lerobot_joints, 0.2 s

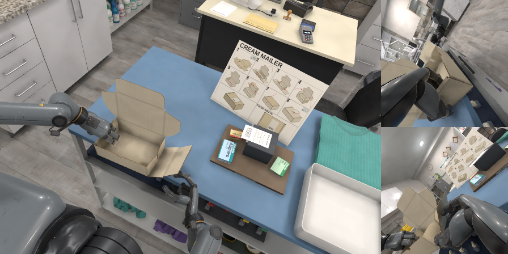R joints -25 22 5 98 128 -47 -23, 427 -221 928, 29 96 -2, 96 -29 5, 46, tips 17 16 124, 26 77 125, 6 78 124, -13 40 67. L joints 35 55 -63 107 73 -32 -53, 525 86 901, 35 -8 -93, 5 100 -6, 35, tips 17 -21 124, 26 -72 124, 6 -72 125, -13 -39 66. Torso joints 787. Base. Camera 15 -315 1767, 62 10 -78, 31 -94 12
{"right_j1.pos": -24.8, "right_j2.pos": 21.8, "right_j3.pos": 5.3, "right_j4.pos": 98.1, "right_j5.pos": 128.4, "right_j6.pos": -47.4, "right_j7.pos": -22.5, "right_grip.pos": 48, "right_thumb_x.pos": 17.0, "right_thumb_y.pos": 15.6, "right_thumb_z.pos": 123.6, "right_index_x.pos": 26.3, "right_index_y.pos": 77.5, "right_index_z.pos": 124.7, "right_middle_x.pos": 5.6, "right_middle_y.pos": 78.3, "right_middle_z.pos": 124.5, "right_ring_x.pos": -13.1, "right_ring_y.pos": 40.4, "right_ring_z.pos": 67.0, "left_j1.pos": 35.4, "left_j2.pos": 55.4, "left_j3.pos": -63.3, "left_j4.pos": 106.7, "left_j5.pos": 73.4, "left_j6.pos": -32.3, "left_j7.pos": -52.6, "left_grip.pos": 36, "left_thumb_x.pos": 16.8, "left_thumb_y.pos": -21.1, "left_thumb_z.pos": 123.6, "left_index_x.pos": 25.8, "left_index_y.pos": -72.1, "left_index_z.pos": 124.2, "left_middle_x.pos": 5.6, "left_middle_y.pos": -72.2, "left_middle_z.pos": 124.7, "left_ring_x.pos": -13.0, "left_ring_y.pos": -39.4, "left_ring_z.pos": 65.8, "t1.pos": 787.1, "forward.pos": 0.0, "left.pos": 0.0, "turn_left.pos": 0.0}

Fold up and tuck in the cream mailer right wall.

{"right_j1.pos": -21.9, "right_j2.pos": 24.7, "right_j3.pos": 4.2, "right_j4.pos": 98.9, "right_j5.pos": 126.2, "right_j6.pos": -49.9, "right_j7.pos": -23.3, "right_grip.pos": 48, "right_thumb_x.pos": 17.1, "right_thumb_y.pos": 15.5, "right_thumb_z.pos": 123.6, "right_index_x.pos": 26.2, "right_index_y.pos": 78.4, "right_index_z.pos": 124.7, "right_middle_x.pos": 5.6, "right_middle_y.pos": 77.9, "right_middle_z.pos": 124.5, "right_ring_x.pos": -13.1, "right_ring_y.pos": 40.4, "right_ring_z.pos": 67.1, "left_j1.pos": 35.9, "left_j2.pos": 54.4, "left_j3.pos": -63.8, "left_j4.pos": 104.9, "left_j5.pos": 75.0, "left_j6.pos": -32.9, "left_j7.pos": -53.7, "left_grip.pos": 36, "left_thumb_x.pos": 16.7, "left_thumb_y.pos": -20.8, "left_thumb_z.pos": 123.4, "left_index_x.pos": 25.8, "left_index_y.pos": -72.3, "left_index_z.pos": 124.3, "left_middle_x.pos": 5.6, "left_middle_y.pos": -71.7, "left_middle_z.pos": 125.1, "left_ring_x.pos": -13.1, "left_ring_y.pos": -40.1, "left_ring_z.pos": 71.3, "t1.pos": 786.6, "forward.pos": 0.0, "left.pos": 0.0, "turn_left.pos": 0.0}
